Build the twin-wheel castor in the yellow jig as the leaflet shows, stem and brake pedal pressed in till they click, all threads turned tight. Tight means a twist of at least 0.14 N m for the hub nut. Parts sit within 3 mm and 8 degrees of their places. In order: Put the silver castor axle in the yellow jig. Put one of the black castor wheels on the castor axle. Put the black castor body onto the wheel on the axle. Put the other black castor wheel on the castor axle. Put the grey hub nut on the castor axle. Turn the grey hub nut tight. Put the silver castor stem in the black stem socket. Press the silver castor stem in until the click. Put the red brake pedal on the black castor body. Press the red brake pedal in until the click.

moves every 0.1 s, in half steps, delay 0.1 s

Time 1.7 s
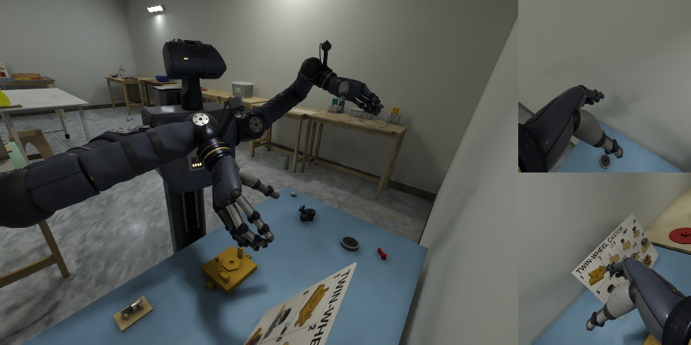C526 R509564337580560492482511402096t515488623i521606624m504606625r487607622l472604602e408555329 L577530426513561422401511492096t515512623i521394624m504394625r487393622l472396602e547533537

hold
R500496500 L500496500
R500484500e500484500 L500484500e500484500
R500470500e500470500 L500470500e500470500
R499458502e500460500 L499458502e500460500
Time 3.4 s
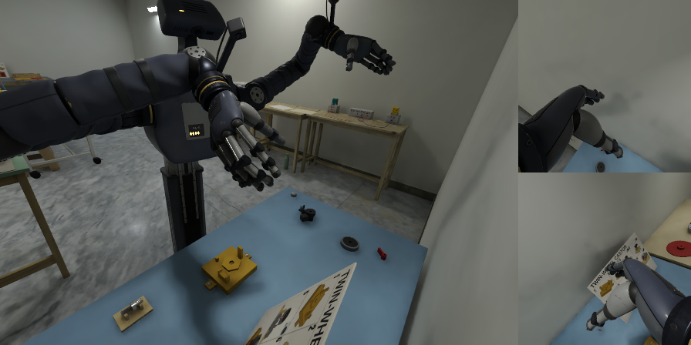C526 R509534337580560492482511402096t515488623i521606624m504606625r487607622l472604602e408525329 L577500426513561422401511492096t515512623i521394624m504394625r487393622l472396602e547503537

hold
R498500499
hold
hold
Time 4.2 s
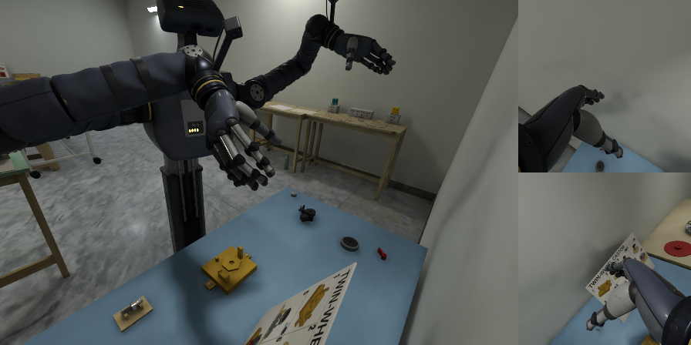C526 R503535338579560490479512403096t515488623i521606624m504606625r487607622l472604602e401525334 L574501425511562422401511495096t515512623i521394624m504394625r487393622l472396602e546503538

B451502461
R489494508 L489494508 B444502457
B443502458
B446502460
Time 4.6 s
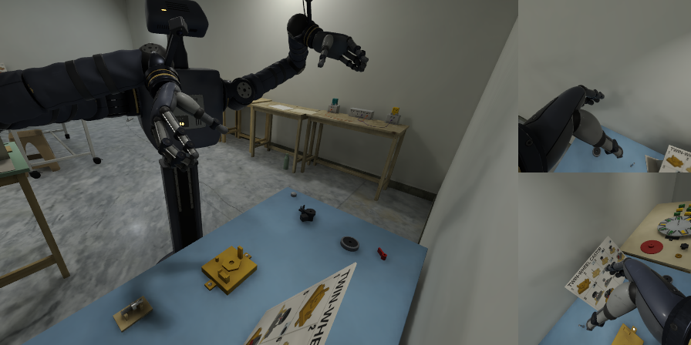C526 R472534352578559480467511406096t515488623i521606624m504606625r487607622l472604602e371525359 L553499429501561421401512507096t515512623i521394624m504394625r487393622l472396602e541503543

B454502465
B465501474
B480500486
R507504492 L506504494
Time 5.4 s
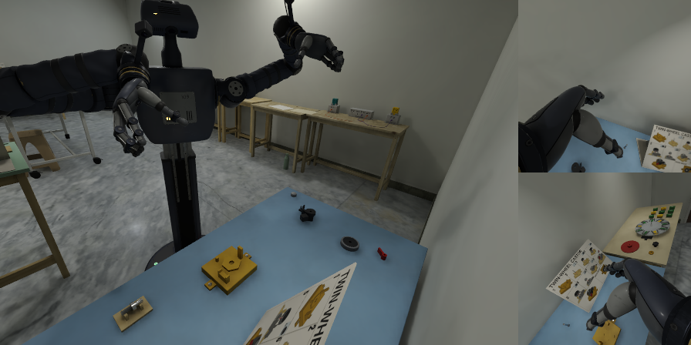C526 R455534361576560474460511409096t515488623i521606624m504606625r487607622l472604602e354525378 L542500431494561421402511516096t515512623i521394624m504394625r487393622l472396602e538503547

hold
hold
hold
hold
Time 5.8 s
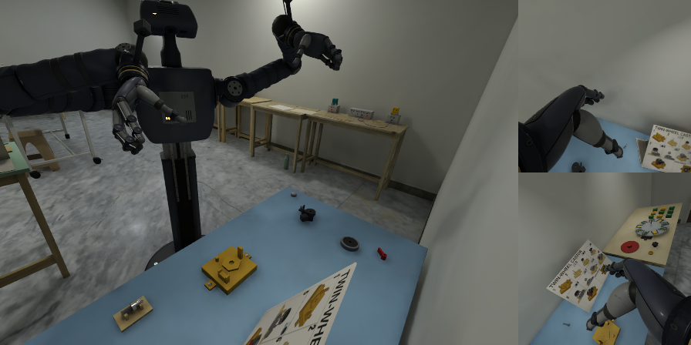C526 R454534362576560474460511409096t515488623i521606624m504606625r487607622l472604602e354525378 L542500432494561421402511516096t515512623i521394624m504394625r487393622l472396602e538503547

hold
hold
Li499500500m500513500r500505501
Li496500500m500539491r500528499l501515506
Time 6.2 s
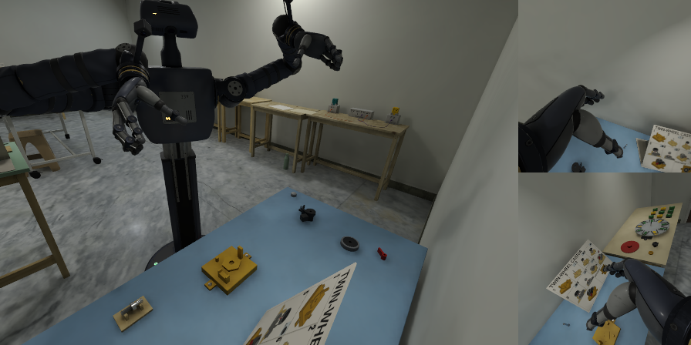C526 R454534362576560474460511409096t515488623i521606624m504606625r487607622l472604602e354525378 L541499432494561421402511516096t515512623i521394624m504397625r487394622l472396602e538503547

Li495500500m501556468r501559478l505546502
Li496500500m502544454r502557452l507562477
Lm502520462r503531449l505544453
Lr501507469l502516461
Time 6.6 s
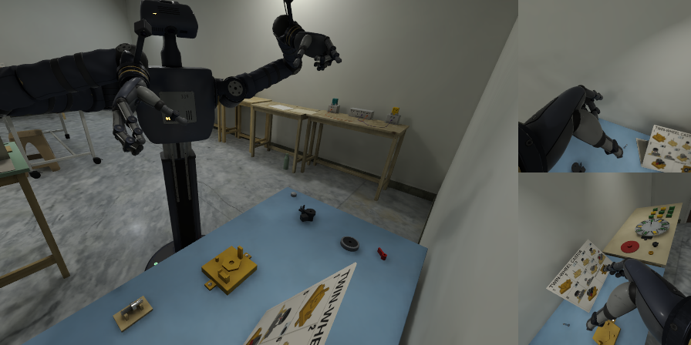C526 R454534362576560474460511409096t515488623i521606624m504606625r487607622l472604602e354525378 L542499432494561421402511516072t515512623i516395624m506456580r490460577l478461580e538503547

Lm500501494l500500480
hold
Lm500500499l501500498
L504500500l501500499
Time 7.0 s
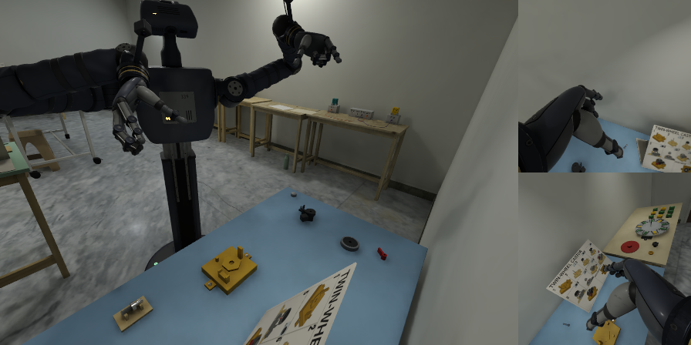C526 R454534362576560474460511409096t515488623i521606624m504606625r487607622l472604602e354525378 L542499432494561421402511516072t515512623i516395624m506456575r490460567l478461561e538503547

L513500500499502497500
L526502498500504496500
L540504497501504494500
L550510495503504490500
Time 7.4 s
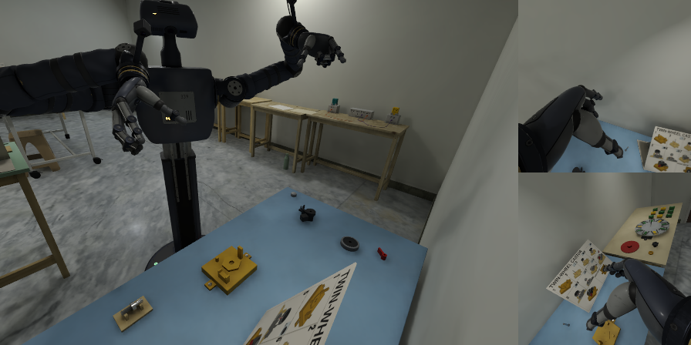C526 R454534362576560474460511409096t515488623i521606624m504606625r487607622l472604602e354525378 L547500431495562422403514518072t515512623i516395624m506456574r490460567l479461560e541508546

L560516494504506488500e526554485
L568524491505506487500e531568476
L577536487508506486500
L581550480511508483500
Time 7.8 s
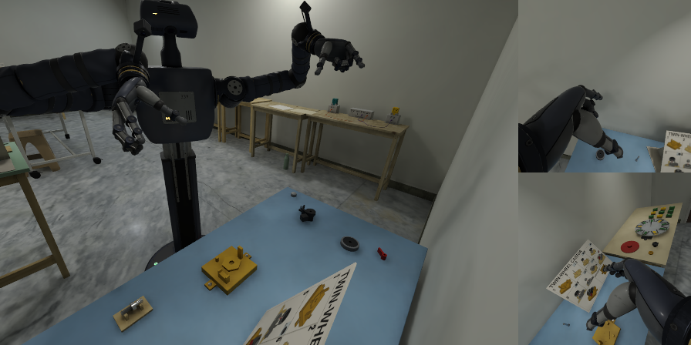C526 R454534362576560474460511409096t515488623i521606624m504606625r487607622l472604602e354525378 L562506429497566425405523524072t515512623i516395624m506456574r490460567l479461560e547521541

L581564473515510481500e526584460
L578580465517510477500e528596445
L573596453521512477500e520594438
L561606442525516475500e514586428
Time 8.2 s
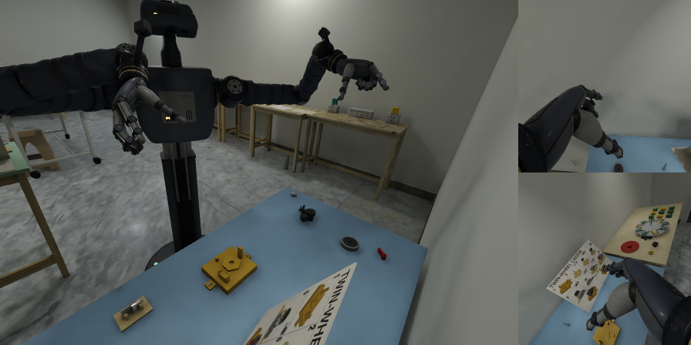C526 R454534362576560474460511409096t515488623i521606624m504606625r487607622l472604602e354525378 L580523422501575434413533536072t515512623i516395624m506456574r490460567l479461560e552540530

L547616430531520471500e507586424
L529624420533522468500e500582411
L510626410536526467500e491578407
L491626399537530465500e484570403
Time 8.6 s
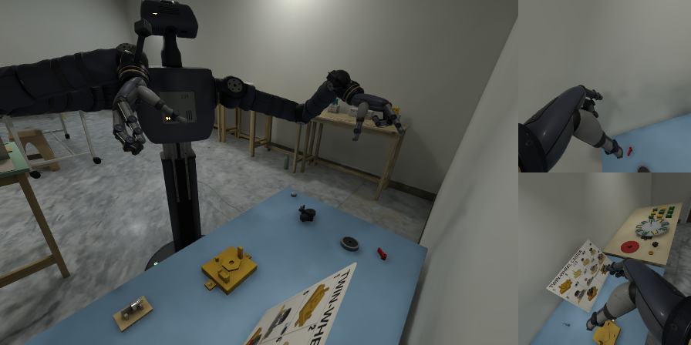C526 R454534362576560474460511409096t515488623i521606624m504606625r487607622l472604602e354525378 L587551405510588454430539560072t515512623i516395624m506456574r490460567l479461560e551558511

L473620394537534461500e476562401
L457610395538538459500e470554400
L442598396536540458500e465544401
L431584397534540457500e460536406
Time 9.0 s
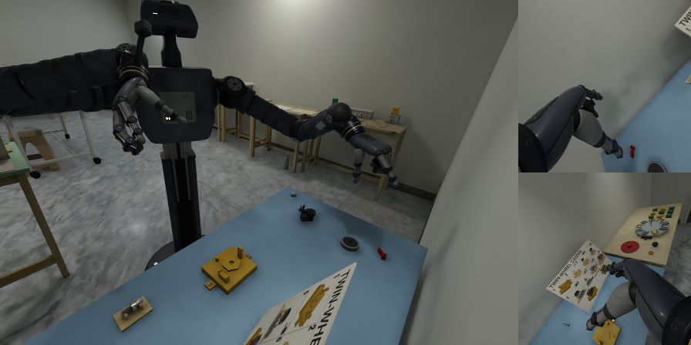C526 R454534361576560474460511409096t515488623i521606624m504606625r487607622l472604602e354525378 L579576383528593475463534586072t515512623i516395624m506456574r490460567l479461560e545570489

L424568402533540456500e457528411
L421554410530540457500e456520417
L422542417526538460500e456514426
L425532428523536462500e457510436
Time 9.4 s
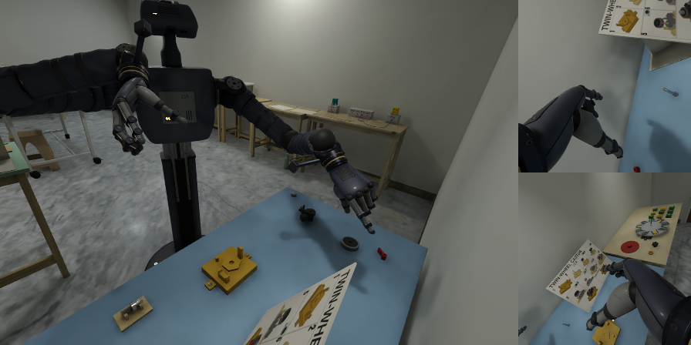C526 R454534361576560474460511409096t515488623i521606624m504606625r487607622l472604602e354525378 L563589363551585484500519598072t515512623i516395624m506456574r490460567l479461560e535575470

L430524440518532467500e461508447
L439514449513526471500e466504457
L449510459512522474500e472502464
L462506470508516481500e478502474
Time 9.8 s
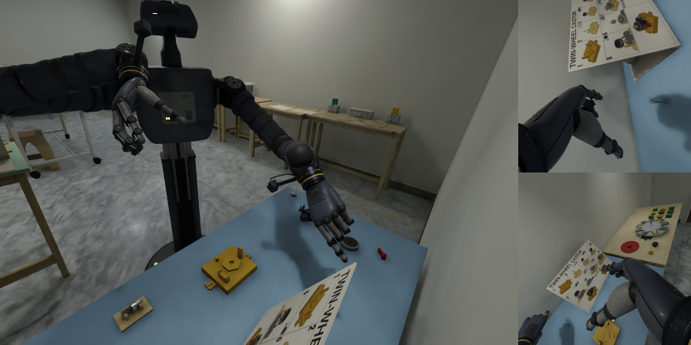C526 R454534362576560474460511409096t515488623i521606624m504606625r487607622l472604602e354525378 L549592351566573481524504597072t515512623i516395624m506456574r490460567l479461560e527576460

L474502481504510488500
L489500492503506495500
hold
L500500500
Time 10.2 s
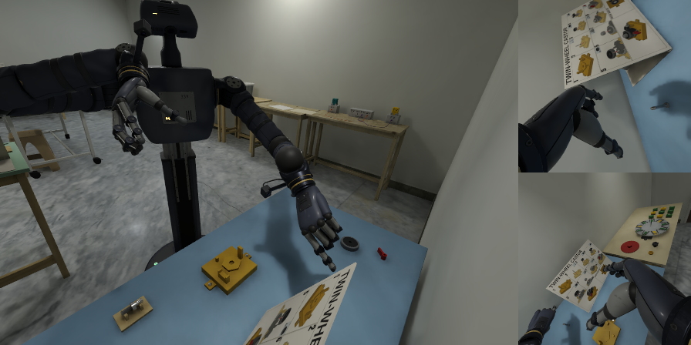C526 R454534362576560474460511409096t515488623i521606624m504606625r487607622l472604602e354525378 L546592348569569479529500596072t515512623i516395624m506456574r490460567l479461560e525575458

hold
hold
L500518500500494500500t500493501i499512501
L500538500500488500500t500488501i499517501
L498558499500482500500t500487501i500515501
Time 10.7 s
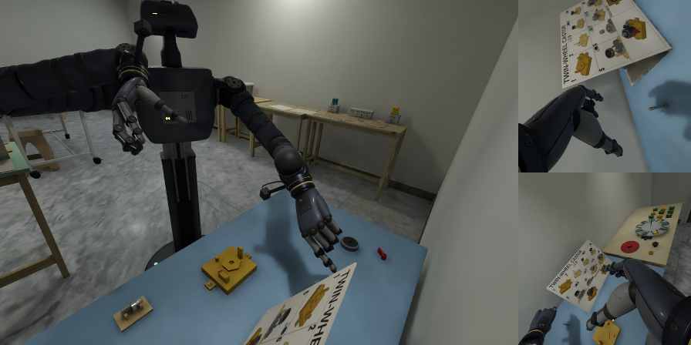C526 R454534362576560474460511409096t515488623i521606624m504606625r487607622l472604602e354525378 L546597348570570483524500597059t515505624i515407625m506456574r490460567l479461560e523577457

L499570497500478500500t500487500i500513500
L497574496500478500500t500487500i500513500
L497568496499478497500t500487500i500512500
L498554499499484497500t500488500i500511500
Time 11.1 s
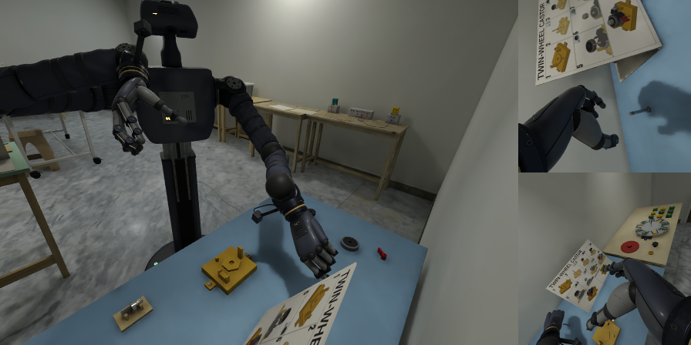C526 R454534361576560474460511409096t515488623i521606624m504606625r487607622l472604602e354525378 L546612348572569495508500600034t515489624i515423625m506456574r490460567l479461560e516581454

L500540500500490500500t500490500i500505500
L500520500t500491500i500504500
Lt500494499i501510498m500500499r500499499l500500499
Lt500499500i500502500m500500501
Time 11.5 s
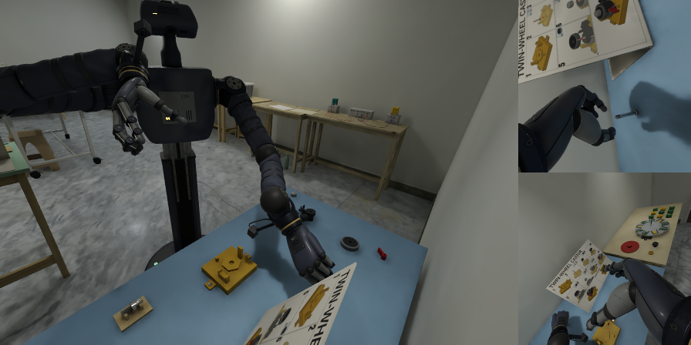C526 R454534362576560474460511409096t515488623i521606624m504606625r487607622l472604602e354525378 L546618348572570498503500600018t515477624i515432625m506456574r490460566l479461560e513582453

Lt500495499i500505499m499500500
L502502501t500499500i500500501m500500501
L502514501t500497500i500503500
L502528501500498500500t500497501i500502501
L499532502i500504500
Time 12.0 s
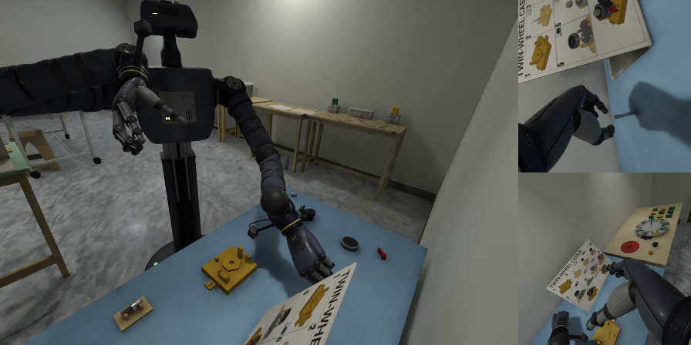C526 R454534362576560474460511409096t515488623i521606624m504606625r487607622l472604602e354525378 L546620348572570498503500600013t515474624i516435625m506457575r490460566l478461559e512583453

L497528501t500496500i500504500
L498522499t499495500i500505500
L500514500t499495500i500505500
Lt500495500i501505500
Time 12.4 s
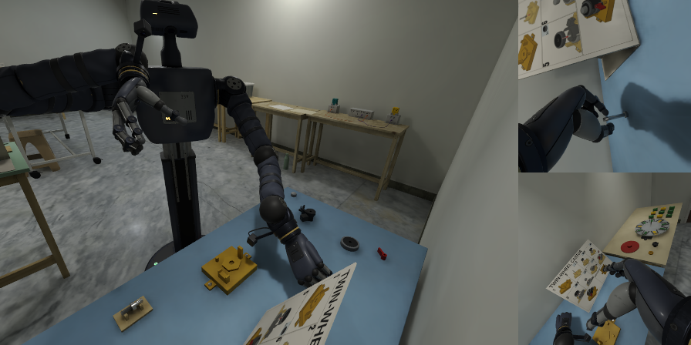C526 R454534362576560474460511409096t515488623i521606624m504606625r487607622l472604602e354525378 L546625348572569498502500600006t515469625i516440626m506456575r490460566l478461559e511584452

Lt500495500i500505500
L500500500t500495500i500505500
Lt500495500
Lt501496498i501505498m500500499
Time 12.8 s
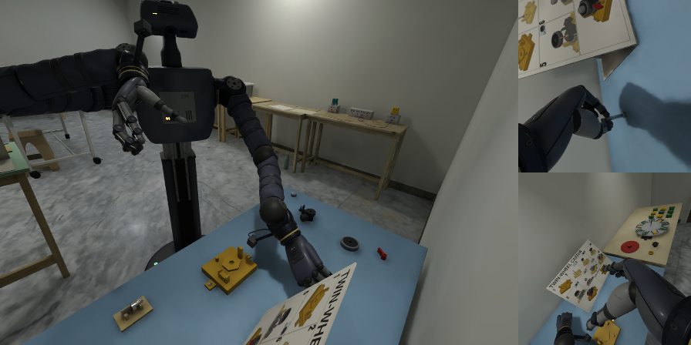C526 R454534362576560474460511409096t515488623i521606624m504606625r487607622l472604602e354525378 L546626348572569498502500600000t515464625i516444626m506456575r490460566l478461559e510584453

Lm500500497r500500498l501499498
Lr500500497
Lm500500497l500500498
hold
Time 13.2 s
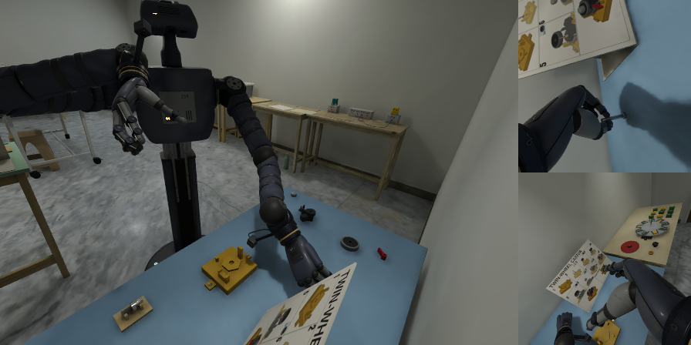C526 R454534361576560474460511409096t515488623i521606624m504606625r487607622l472604602e354525378 L546626348572569498502500600000t515465624i516445625m506456572r490460563l479460557e510584453

hold
L496484503500502500500
L488470505500504500500i500503499m500500499r500499499l501499499
L463466514500510500500
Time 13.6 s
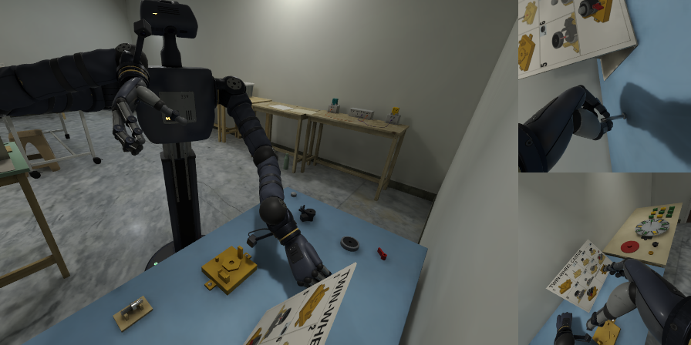C526 R454534361576560474460511409096t515488623i521606624m504606625r487607622l472604602e354525378 L545624349572569498503500600000t515464624i516445625m506456571r490460563l478461557e512584454

L437470525500516500500
L420474530500518500500
L412478532500520500500
L408484532500520500500
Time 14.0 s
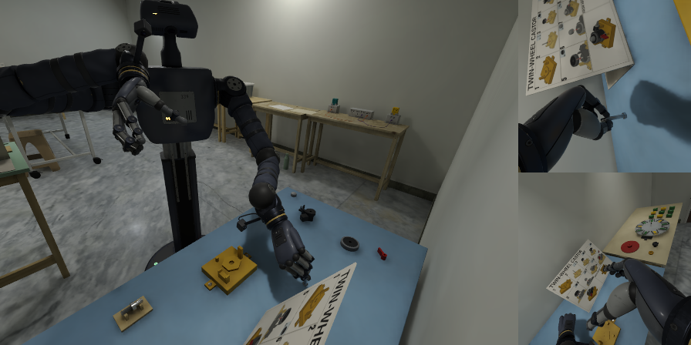C526 R454534362576560474460511409096t515488623i521606624m504606625r487607622l472604602e354525378 L531617354571569488515501599000t515464624i516445626m506456570r490459562l479460556e514590462

L407486534500520500500
L408488535502520501500e500516525
L407492534502522501500e500514521
L407496534500522500500
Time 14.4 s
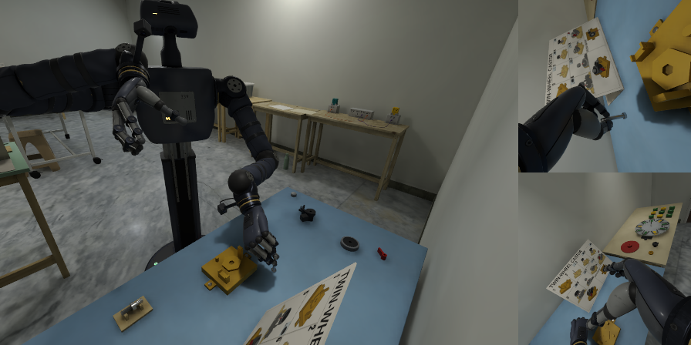C526 R454534362576560474460511409096t515488623i521606624m504606625r487607622l472604602e354525378 L511614361568570477531501595000t515464624i516445626m506456570r490459562l479460556e513595468

L409498533500520500500
L416502530500518500500
L427508526500516500500
L452518517502512501500
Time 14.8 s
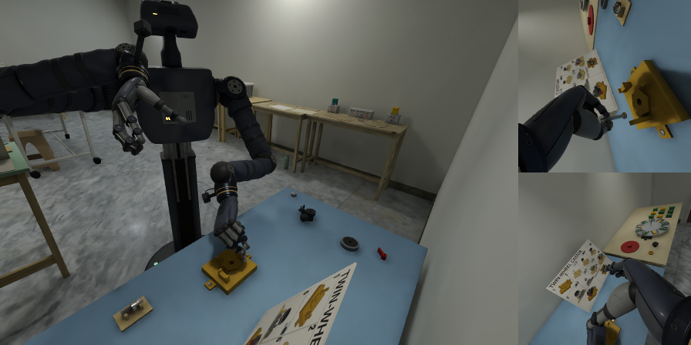C526 R454534362576560474460511409096t515488623i521606624m504606625r487607622l472604602e354525378 L491615368564569467545501589000t515464624i516445626m506456570r490459562l479460556e510599472

L477522508
L492516502500502500500
hold
hold
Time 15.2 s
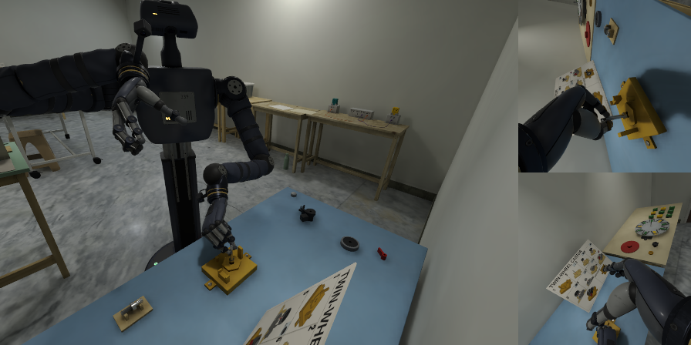C526 R454534361576560474460511409096t515488623i521606624m504606625r487607622l472604602e354525378 L486618370563569465549501587000t515464624i516445626m506456570r490459562l479460556e509600473

L502502501496504500500
L504506502493508501500
L501506503495508502500
L501506503
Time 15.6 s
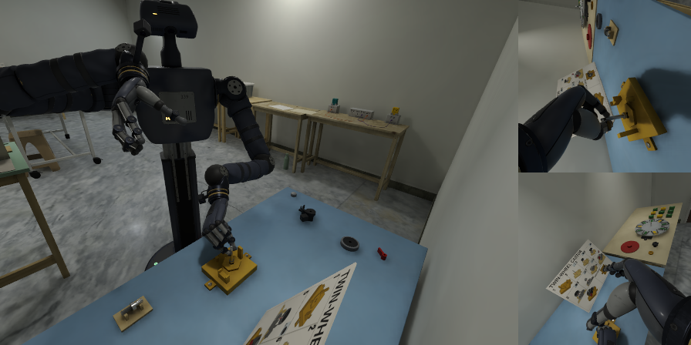C526 R454534362576560474460511409096t515488623i521606624m504606625r487607622l472604602e354525378 L487619370561568460552503585000t515464624i516445626m506456570r490459562l479460556e511600476

L500506500
L500506500
L498506499
L500508500
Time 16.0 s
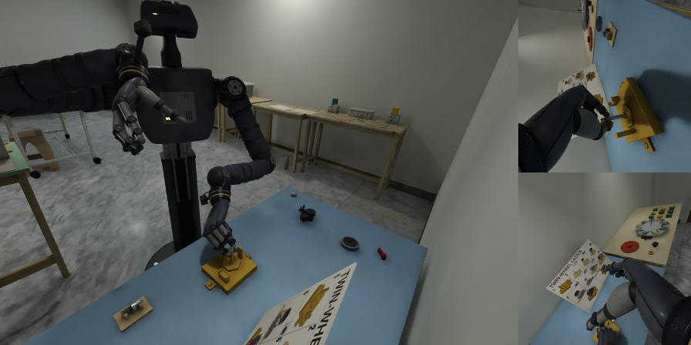C526 R454534361576560474460511409096t515488623i521606624m504606625r487607622l472604602e354525378 L486620370560568459553504585000t515464624i516445626m506456570r490459562l479460556e511600476

hold
hold
hold
L500502500t500499500i500502499
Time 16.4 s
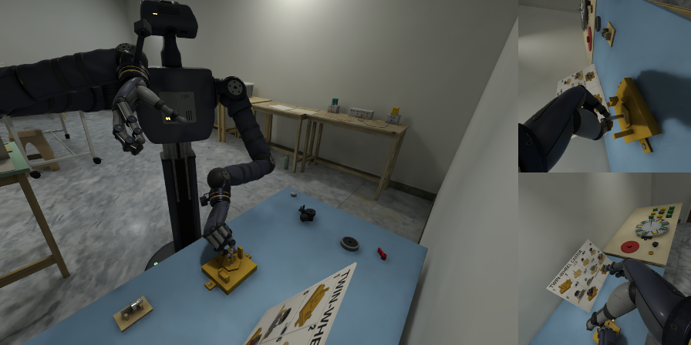C526 R454534362576560474460511409096t515488623i521606624m504606625r487607622l472604602e354525378 L486621370560568459553504585000t515464624i516445626m506456570r490459562l479460556e511601477

Lt499500500i500501500
Lt500502500i500498500
Lt501503500i500497500
Lt501504500i500496500
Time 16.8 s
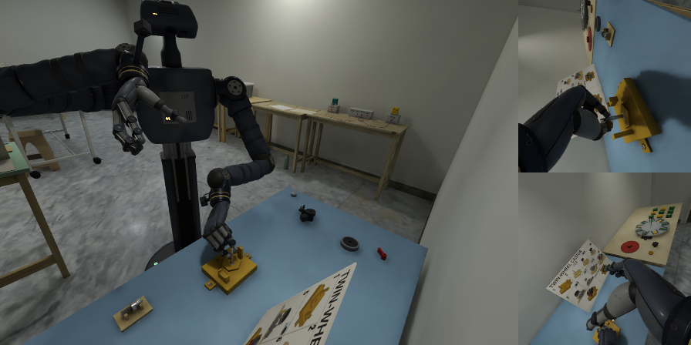C526 R454534362576560474460511409096t515488623i521606624m504606625r487607622l472604602e354525378 L486621370560568459553504585002t515466624i516443625m506456570r490459562l479460556e511601477

Lt500508500i499490500m500500501r500500501l500500501
Lt500515500i499483500m500500502r500500502l500500502
Lt500522500i499477500m500500502l500501503
Lt500525500i500475500m500500502r500500502
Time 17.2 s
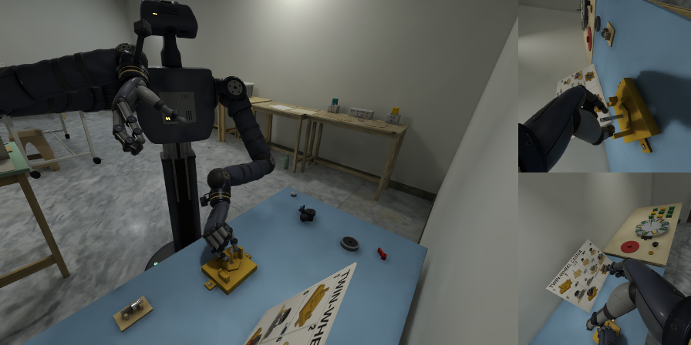C526 R454534362576560474460511409096t515488623i521606624m504606625r487607622l472604602e354525378 L486621369560568459553504585022t515478624i515425626m506456571r490459564l479460558e511601477

Lt500528500i500479500m500500503
L504502505501498498500t500531499r500501501
Lt501535496r500501501
Lt501536494
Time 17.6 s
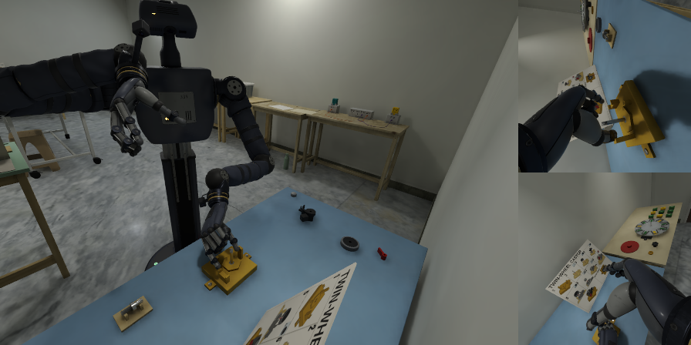C526 R454534361576560474460512409096t515488623i521606624m504606625r487607622l472604602e354525378 L485621368560568458553505584040t515486626i515404626m506456574r490460565l479461559e510601476

Lt501537493
R505498507 L513504514t501538491
Lt501541490
L514490517t501543488
